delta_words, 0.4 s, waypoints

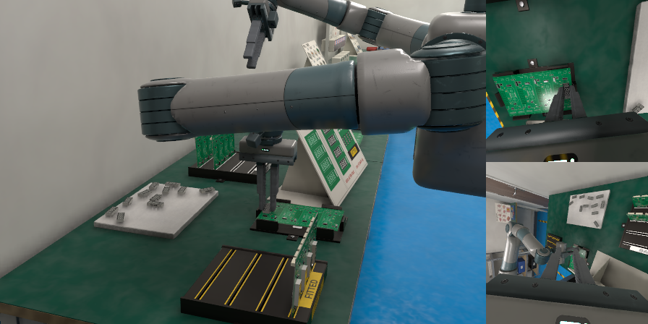R 20 148 1365, -22 71 -67, 22 71 67, 30. L 63 472 1138, 2 100 8, -96 0 29, 15. Base. Camera 516, 0 30 95, 100 -1 0

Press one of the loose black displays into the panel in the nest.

R right 0 L right 4 down 2 near 4 tipaway 0 close 15 B500500500
